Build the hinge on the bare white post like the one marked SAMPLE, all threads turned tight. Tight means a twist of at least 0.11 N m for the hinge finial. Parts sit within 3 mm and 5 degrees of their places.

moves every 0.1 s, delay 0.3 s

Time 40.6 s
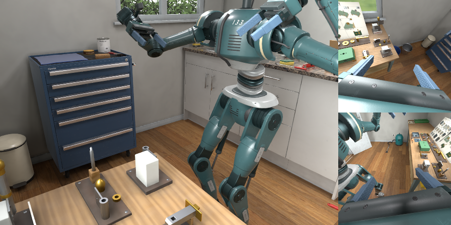C523 R486536508562547437436484425110e478552599 L552520425424564494493501600110e638544426

hold
B504499500
B513496500
B525491500
B537487500
B547484501
B554482501
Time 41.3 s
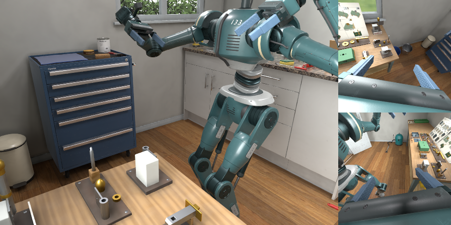C523 R481536507562547437436484425110e473552598 L547519425423564494493501600110e633544425

B558480501
B560480500
B559480500
B554482500
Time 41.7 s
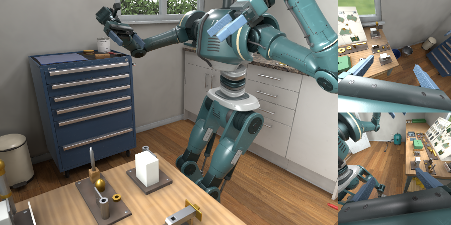C523 R461536504562547437436484425110e456552596 L527520421423564494493501600110e617544423

B547484501
B536488501
B525492500
B512496500
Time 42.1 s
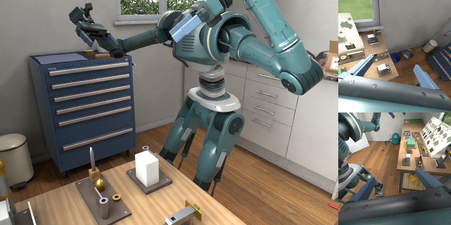C523 R432536499563547437436485425110e425552591 L498520417424564494493501600110e585544418

hold
hold
hold
hold
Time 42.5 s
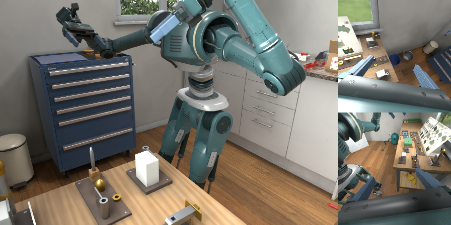C523 R425536498563546437436485425110e417552589 L491520416424564494493501600110e578544417

hold
hold
L500501500
L497508497502499501500
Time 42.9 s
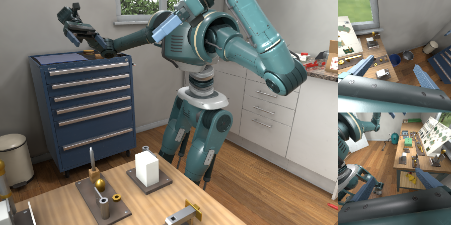C523 R426536498563547437436484425110e418552589 L492520416424564494493501600110e579544417

L494517494505497502460
L490530489508494504500
L485541485510492505500
L482547483512491505500
L480549483512490504500
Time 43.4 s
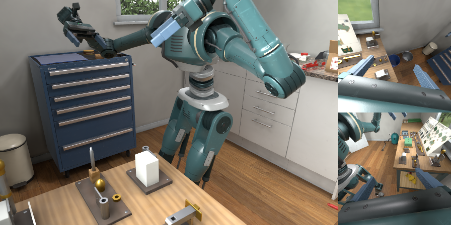C523 R425536498563547437436484425110e418552589 L490525414422563495490496599106e579551419

L479549483511489502500
L477549485510488500500
L475549487508487497500
L473548488507487494500
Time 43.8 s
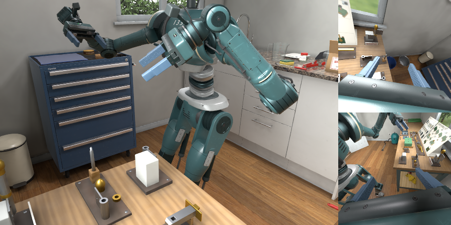C523 R425536498563547437436484425110e418552589 L483542408419558494479480596074e580562425

L473541492505488491500
L474534495504488489500
L478527497502489488500
L483521497500490487500e467493484
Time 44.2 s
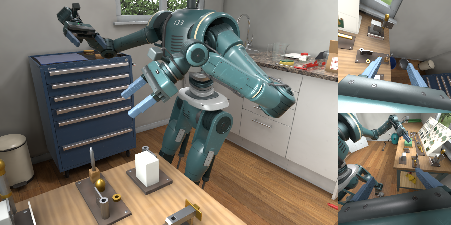C523 R425536498562547437436484425110e418552589 L471566402424564487459469586070e578561423

L484516499500491486500e457514492
L482514503500491485500e449516494
L482512504498492483486e447510495
L482510505498493483500
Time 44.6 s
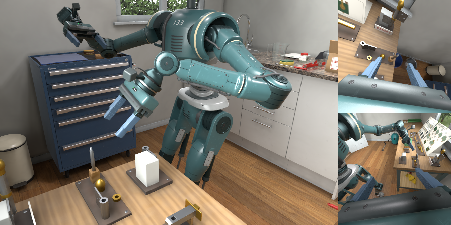C523 R425536498562547437436484425110e418552589 L462576401438575479443474578070e569555416

L483510504498494485500
L486516500498496489500
L490518497499498493500
L494514497
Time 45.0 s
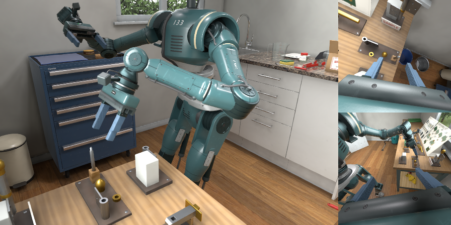C523 R425536498563547437436484425110e418552589 L453582403463588472429493570056e541562415

L497507498500499500500
L499503499
L500501499
hold
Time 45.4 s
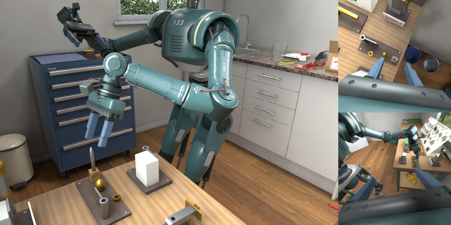C523 R425536498563547437436484425110e418552589 L449588402472591470427500568056e536564416

hold
hold
L500507504500501500500
L499515506499501499476
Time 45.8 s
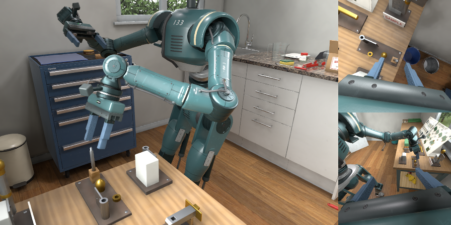C523 R425536498563547437436484425110e418552589 L449589402472591469426500568056e536564416

L495524501
L492528494
L493525493
L495518494
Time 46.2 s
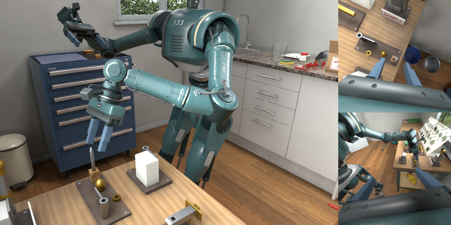C523 R426536498563547437436484425110e418552589 L448595403472591469427501568043e536566417

L496509497
L498504499
hold
hold
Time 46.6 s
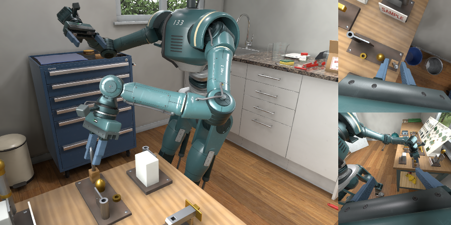C523 R425536498563547437436484425110e418552589 L446603401472591469427501568032e535568419

L501500499500500500468
hold
hold
hold
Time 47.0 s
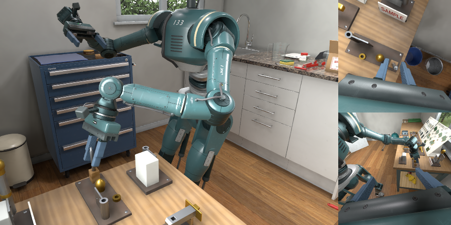C523 R425536498563547437436484425110e418552589 L446603401472591469427501568026e535568419

L500500500
hold
hold
hold
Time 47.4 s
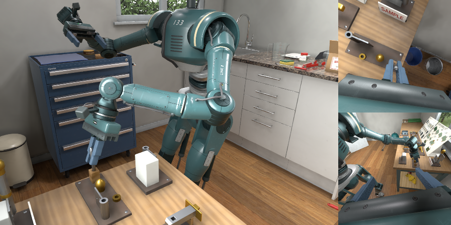C523 R425536498563547437436484425110e418552589 L446603401472591469427501568009e535568419

L500491500
L501481500
L503466501
L508457503
L522460509
L537468513
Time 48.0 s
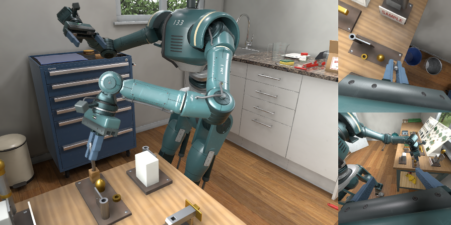C523 R425536498563547437436484425110e418552589 L446598401472591469427501568009e535567418

L545474515
L547478516
L548482517e544481495
L547487517e547475497
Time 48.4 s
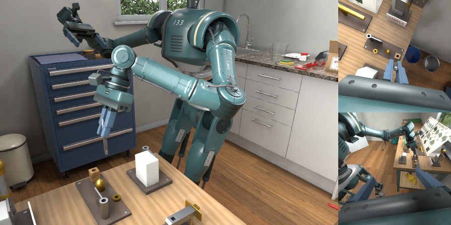C523 R425536498563547437436484425110e418552589 L457581405472591468427501568009e540561414

L538496513e542475500
L525505509e531479502
L512508505
L503506502
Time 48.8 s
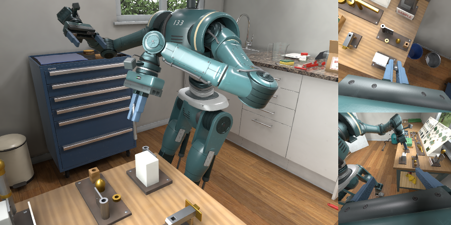C523 R426536498563547437436484425110e418552589 L477574411472590468427501568009e560552412

L500504500
hold
hold
hold
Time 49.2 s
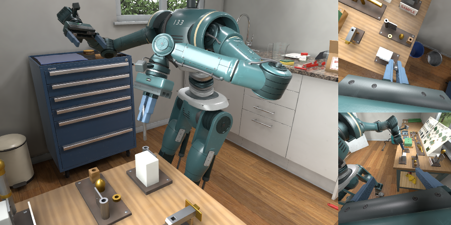C523 R425536498563547437436484425110e418552590 L482577413472591469427501568009e568546413

L500506500
L501513499501500500500
L501517499
L500517499
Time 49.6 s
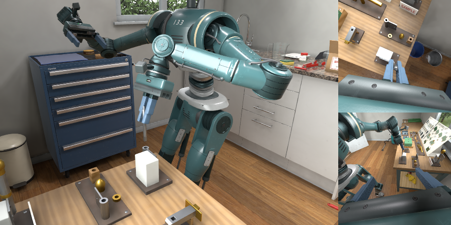C523 R425536498563547437436484425110e418552590 L482578413472591469427501568009e568546413

L500521500
L500525500
L501522500
L500516500
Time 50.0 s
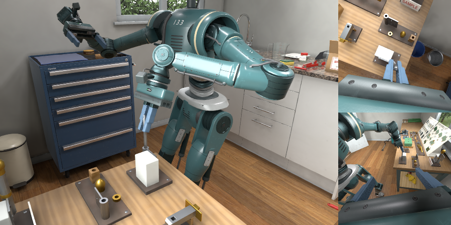C523 R425536498563547437436484425110e418552590 L482585413472591470427500568009e570546414

L500509500
L500504500
hold
hold
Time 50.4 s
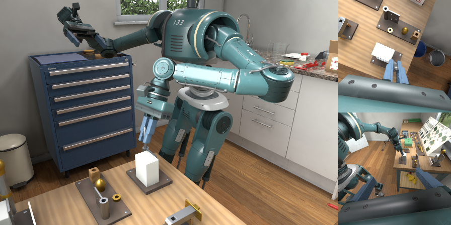C523 R425536498563547437436484425110e418552590 L482594413472591470427500568009e571549415

L500501500500499500513
hold
L500500500500500500500
hold
hold
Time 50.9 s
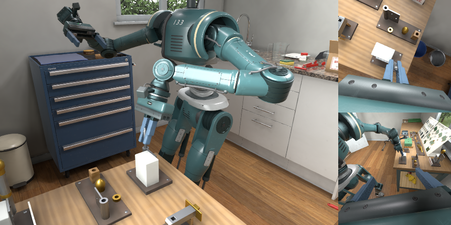C523 R425536498563547437436484425110e418552590 L482594413472591469426500568013e571549415

hold
hold
L500493500
L500483499500500500516
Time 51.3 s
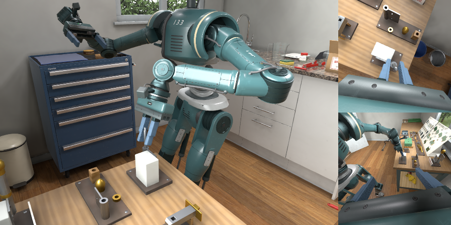C523 R425536498563547437436484425110e418552590 L482594413472591469426500568022e571549415

L499470498
L496464493500501500508
L490481478500504500500
L483504463500507500500
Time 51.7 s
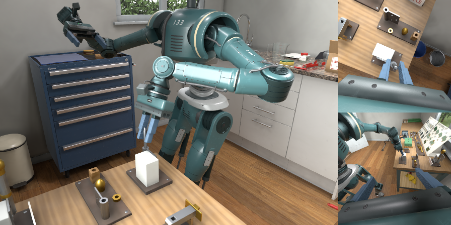C523 R425536498563547437436484425110e418552589 L482589413472591469426500568032e571547414

L482523459500507500500
L483532463499506500500
L485538467499506501500
L487541470499505501500
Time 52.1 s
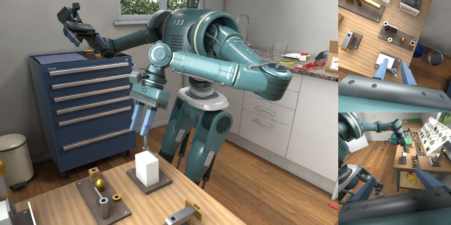C523 R426536498563547437436484425110e418552590 L477584402470591472431500573035e567549414

L488544472499504500500
L488542477499504500500
L489534484
L492525491
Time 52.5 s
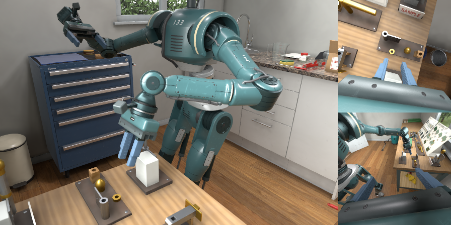C523 R426536498563547437436484425110e418552590 L471601388468591474438500578035e562558415

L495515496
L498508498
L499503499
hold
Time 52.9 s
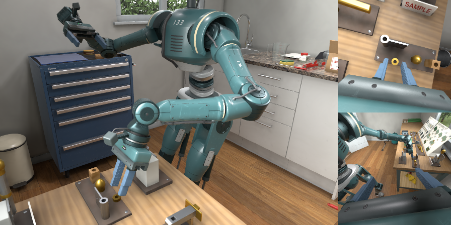C523 R425536498563547437436484425110e418552590 L467614382467591475440501580035e557564417

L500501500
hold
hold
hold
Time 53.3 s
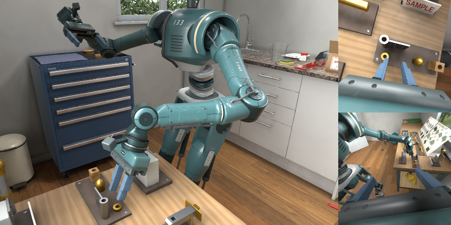C523 R425536498563547437436484425110e418552590 L467615382467591474440501580035e557564417

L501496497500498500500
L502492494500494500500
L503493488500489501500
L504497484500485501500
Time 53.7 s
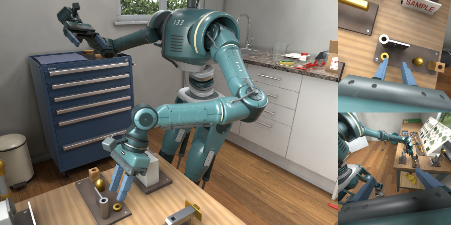C523 R425536498563547437436484425110e418552590 L467615382467591474440501580035e557564417

L505501484500486500500
L503503487499489500500
L501505492499493500500
L500505496500497500500
